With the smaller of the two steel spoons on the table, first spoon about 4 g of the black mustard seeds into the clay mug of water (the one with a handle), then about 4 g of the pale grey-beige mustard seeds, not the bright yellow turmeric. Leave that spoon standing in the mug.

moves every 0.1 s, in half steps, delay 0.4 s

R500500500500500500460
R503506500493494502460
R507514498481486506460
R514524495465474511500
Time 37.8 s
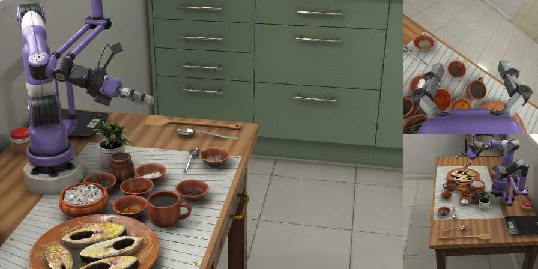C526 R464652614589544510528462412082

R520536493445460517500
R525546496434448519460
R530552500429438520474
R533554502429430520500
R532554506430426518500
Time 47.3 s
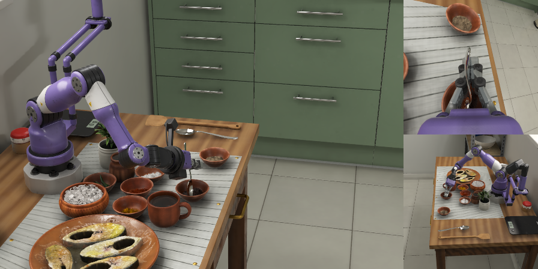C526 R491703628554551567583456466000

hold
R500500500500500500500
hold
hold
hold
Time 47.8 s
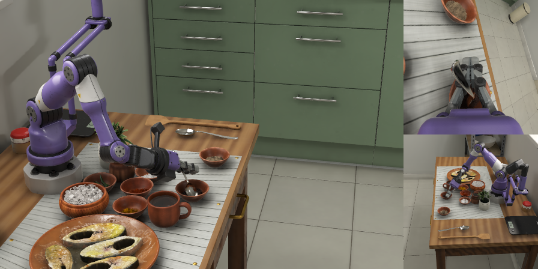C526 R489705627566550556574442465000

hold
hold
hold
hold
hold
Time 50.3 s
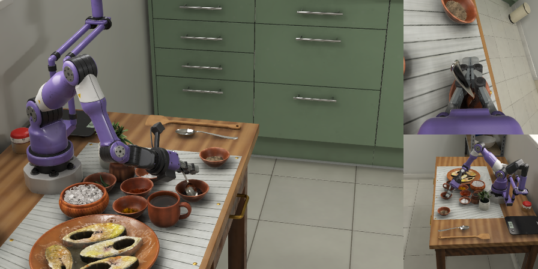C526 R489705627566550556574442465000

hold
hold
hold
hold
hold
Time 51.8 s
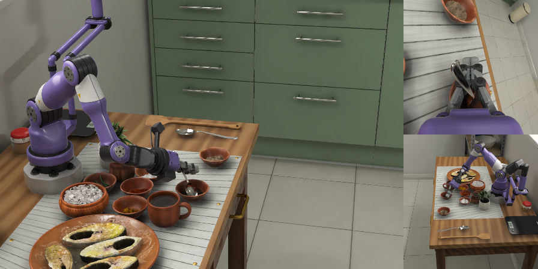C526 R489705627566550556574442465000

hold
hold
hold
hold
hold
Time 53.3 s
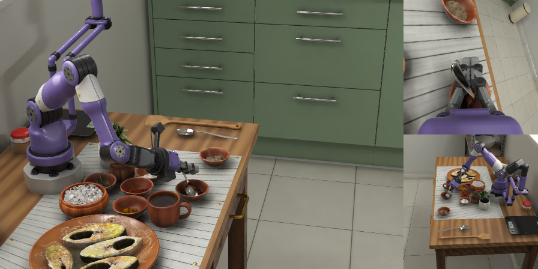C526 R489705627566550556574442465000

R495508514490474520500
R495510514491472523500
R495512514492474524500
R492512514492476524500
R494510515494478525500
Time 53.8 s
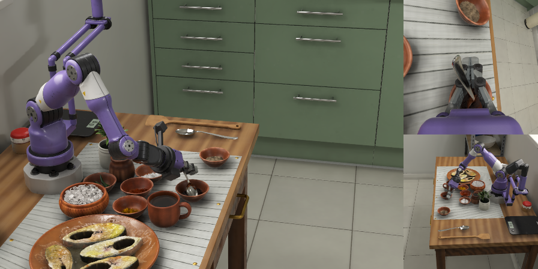C526 R488707630549561562585449484000

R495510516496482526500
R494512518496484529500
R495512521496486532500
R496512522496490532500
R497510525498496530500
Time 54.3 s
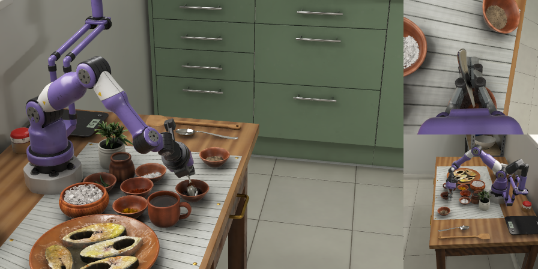C526 R486710634517574565595471508000

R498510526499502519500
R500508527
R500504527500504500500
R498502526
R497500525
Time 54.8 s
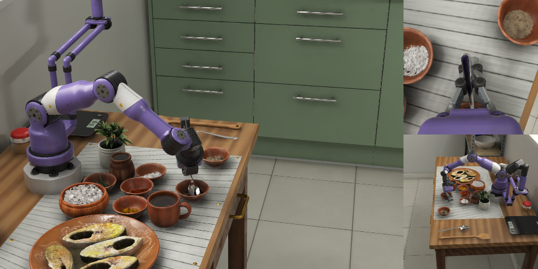C526 R485713640489577563598499518000

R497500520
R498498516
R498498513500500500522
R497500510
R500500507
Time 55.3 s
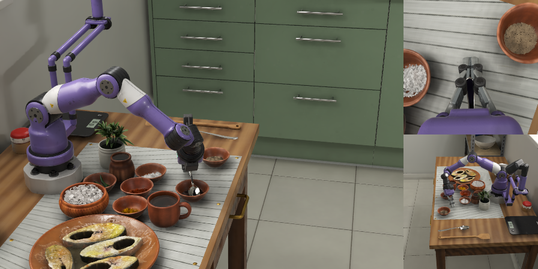C526 R484714647490577563599500515000

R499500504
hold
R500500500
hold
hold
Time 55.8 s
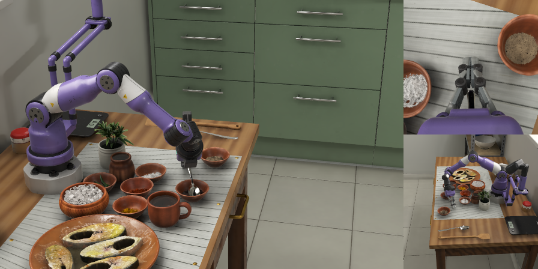C526 R484714650490577563599500515006

hold
hold
hold
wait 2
R503490482496500499500
R504482464488500499500
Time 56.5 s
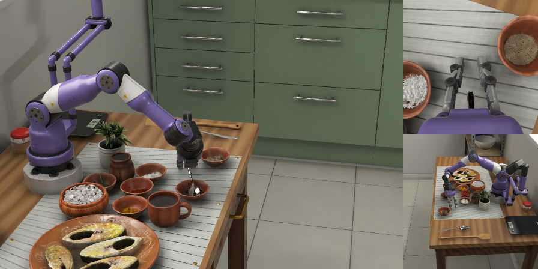C526 R484714650490577563599500515022

R508476449482500497500
R510474435478500496500
R510478433478500496500
R509484437478502496500
R507490453482502497500
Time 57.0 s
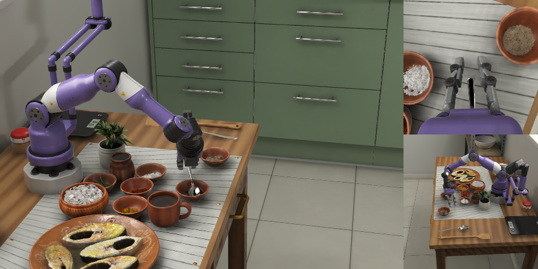C526 R485711645491580559599500515022

R505494469488500499500
R503498485
R501500496
hold
hold
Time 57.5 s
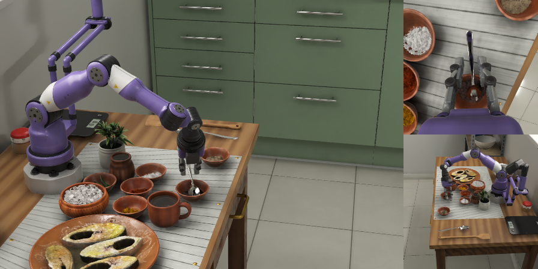C526 R487706629494590543599500515022

hold
hold
R500508503
R502514504
R500512503
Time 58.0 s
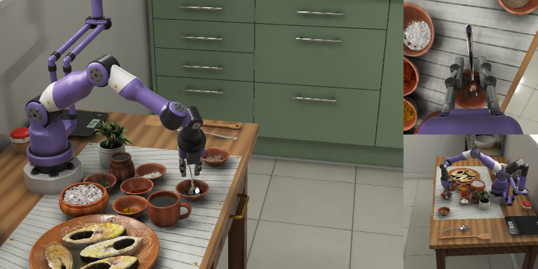C526 R487706628494591542599500515022

R499506502
hold
hold
hold
R500500500500500500478
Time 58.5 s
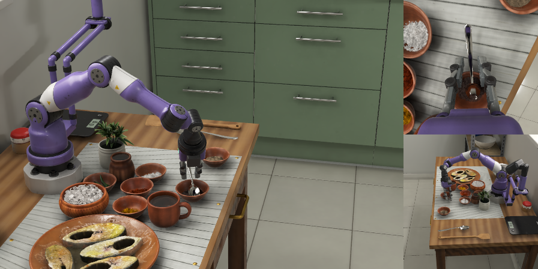C526 R487709629494591542599500515022

hold
hold
hold
hold
hold
hold
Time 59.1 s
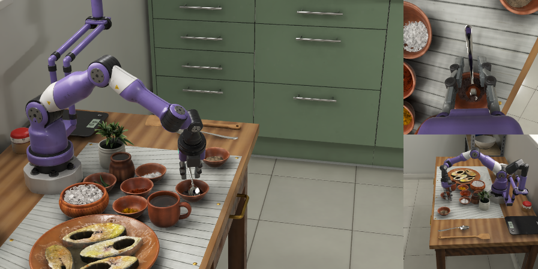C526 R487709629494591542599500515021

hold
hold
hold
hold
hold
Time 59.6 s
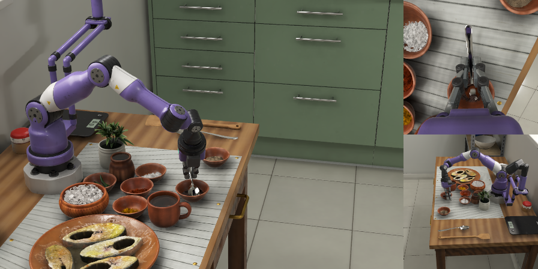C526 R487709629494591542599500515005

hold
hold
hold
hold
hold
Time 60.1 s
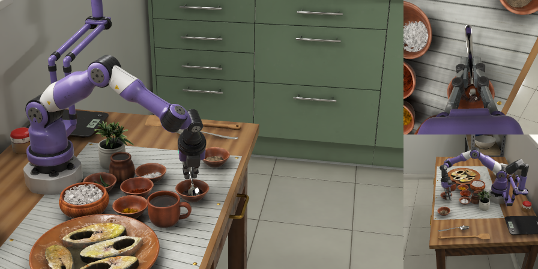C526 R487709629494591542599500515005

hold
hold
hold
hold
hold
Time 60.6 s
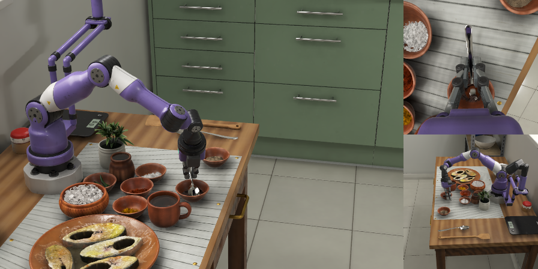C526 R487709629494591542599500515005

hold
R502494501
R503484500506502499500
R506466499525506493500
R507452498542514484500
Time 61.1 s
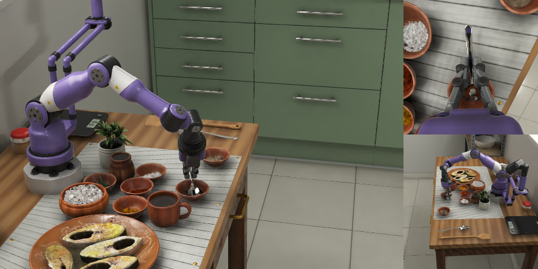C526 R487709629494591542599500515005

R504450495551522475500
R504456495551528471500
R504468495539522477500
R502478497522512487500
R501490498511506495500
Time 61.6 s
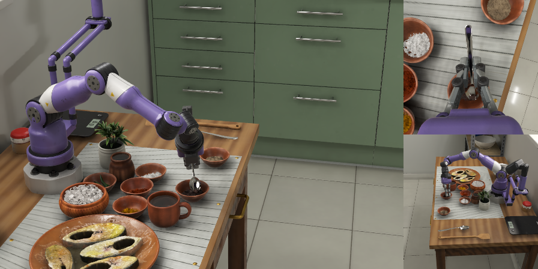C526 R489699628509576564599486503005

hold
hold
R500500500
hold
hold
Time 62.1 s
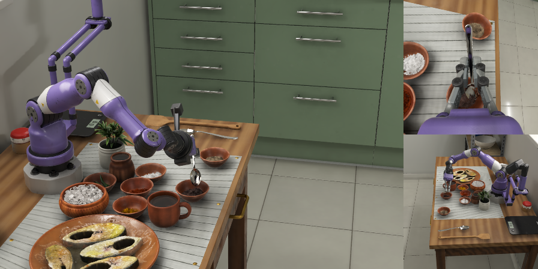C526 R489694627525560576596476487005

hold
hold
hold
hold
hold
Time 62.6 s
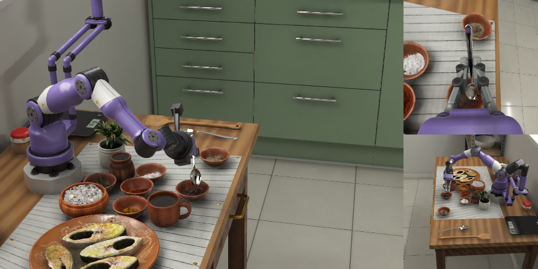C526 R489694627525560576596476487005

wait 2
R500502500
R502518504
R505534506
R507534508
R506526505500502497500
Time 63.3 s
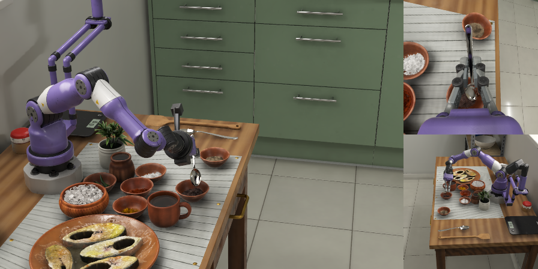C526 R489694627525560576596476487005

R503518502493512485500
R498512499487522473500
R496510495485526469500
R496510495484524468500
R488512496480520470500
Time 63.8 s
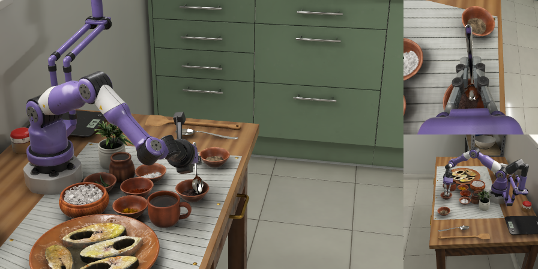C526 R491702629528559575595473486005

R478514496477516473500
R476512499480508483500
R478508503486502495500
R478504506492498504500
R481500506496496509500
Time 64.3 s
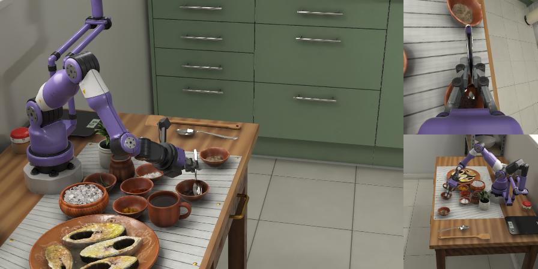C526 R488705628560557556578444473005

R486502505489492515500
R493508502480490517500
R498508503476490519500
R498506503473490523500
R498508503465490534500
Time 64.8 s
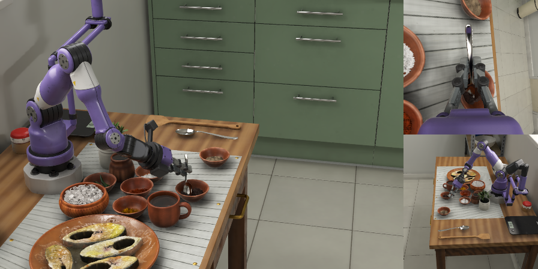C526 R483706629560563549578441479005

R499510502460490545500
R507504500463490557500
R517498500470492562500
R521494505469496542500
R520488510471498519500
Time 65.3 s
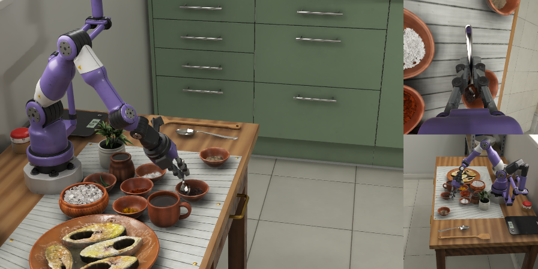C526 R482709629536587533592461502006

R514466508484500505500
R509448501
R504460498502500501500
hold
hold
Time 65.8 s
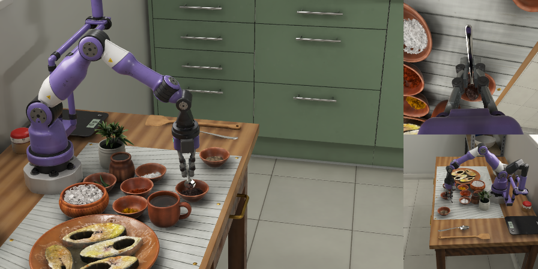C526 R486707631499600507599500512006

hold
R500500500
hold
hold
R493500485500502500500
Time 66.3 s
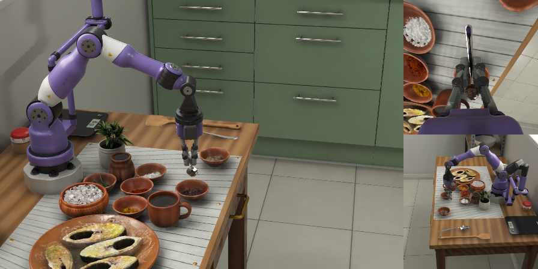C526 R487700631499600507599500511006

R486498468500506500500
R476496445500510500500
R466496428500514500500
R465496420500516500500
R463496421499514502500
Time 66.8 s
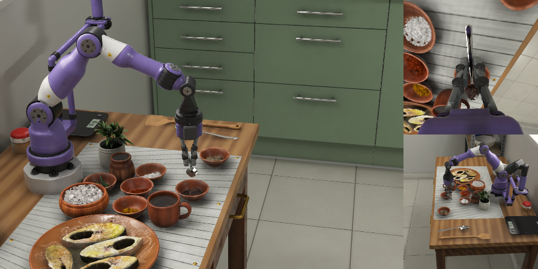C526 R486700628499600507599500510006

R470496439497512500500
R481496459502508497500
R491486476522506474500
R497474488542506449500
R496468492554512433500
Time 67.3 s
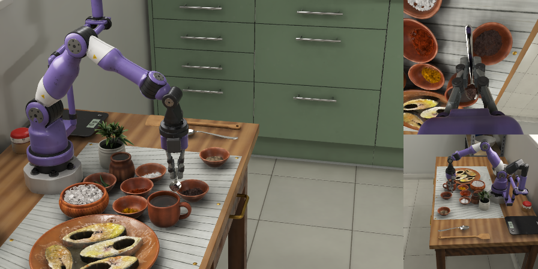C526 R477699609500600508600500497006

R494466491561522423500
R497466488561532423500
R497468483558538431500
R497478483545532449500
R498490489527522470500
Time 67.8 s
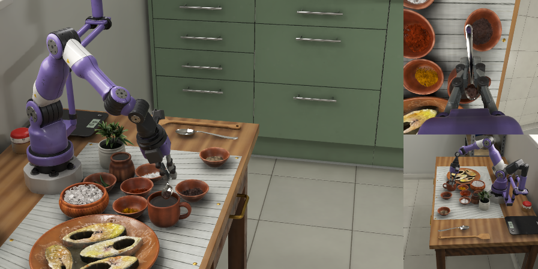C526 R475693604541584536591463482006

R498496496512510487500
R500496500
R507494510500496503500
R516492526499490509500
R528498550497480518500
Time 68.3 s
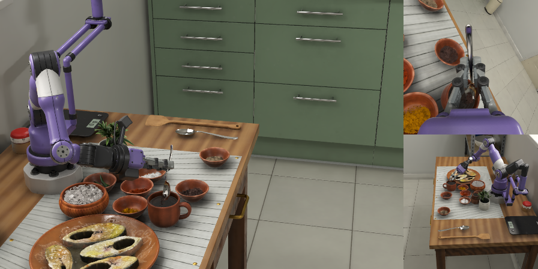C526 R474687600582536544556442441006

R542508578496470526500
R548522590493466530500
R548536590493468530500
R540540574494474525500
R526532549497482518500
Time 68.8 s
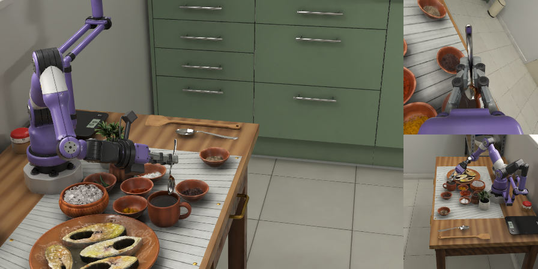C526 R477686606576541550565446446006

R514532528499492509500
R509540514
R507538508
R505530506
R502522504496506492500
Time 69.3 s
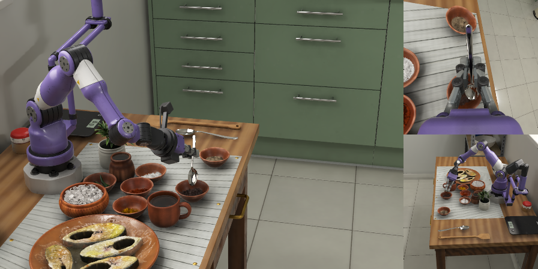C526 R489695628548560565588463470006

R497514500491514481500
R495508496488520476500
R494508498484520474500
R488510499483514480500
R480512500479506492500
